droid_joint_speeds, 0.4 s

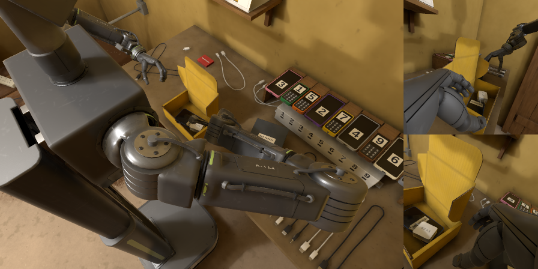R joints 73 50 -116 139 10 -54 102, 339 -49 985, -8 34 -94, 94 34 4, 58, tips 13 4 105, 18 74 105, 3 74 105, -11 75 102, -23 73 92. L joints 79 86 -125 105 -9 53 108, 296 266 1002, -45 -69 -57, -76 63 -18, 46, tips 13 -10 104, 18 -68 105, 3 -69 105, -11 -69 102, -23 -71 92. Torso joints 849. Base. Camera 45 -419 1668, 29 46 -84, 77 -64 -9

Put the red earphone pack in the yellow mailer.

[0.00, 0.00, 0.00, -0.01, 0.01, 0.01, 0.00, 0.28, 0.000, 0.000, 0.000, 0.000, 0.000, 0.000, 0.000, 0.000, 0.000, 0.000, 0.000, 0.000, 0.000, 0.000, 0.000, 0.00, -0.01, 0.00, -0.01, 0.00, 0.00, 0.00, 0.43, 0.000, 0.000, 0.000, 0.000, 0.000, 0.000, 0.000, 0.000, 0.000, 0.000, 0.000, 0.000, 0.000, 0.000, 0.000, 0.000, -0.002, 0.000, 0.000]
